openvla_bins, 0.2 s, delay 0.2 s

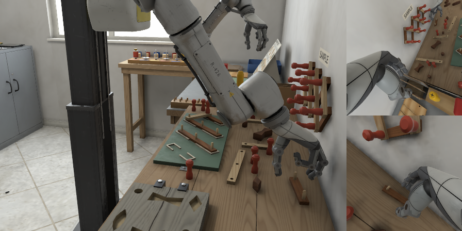R 303 139 782, 0 94 33, 99 4 -12, 61, tips 12 12 134, 26 90 136, 7 90 135, -11 44 71. L 360 -308 1402, 0 94 33, -59 -26 76, 45, tips 14 -20 134, 26 -82 135, 7 -81 136, -11 -44 71. Camera 1275, 0 -95 -33

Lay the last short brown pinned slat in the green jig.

128 128 129 128 128 128 152 128 128 128 128 128 128 128 128 128 128 128 128 128 128 128 128 128 128 112 128 128 128 128 128 128 128 128 128 128 128 128
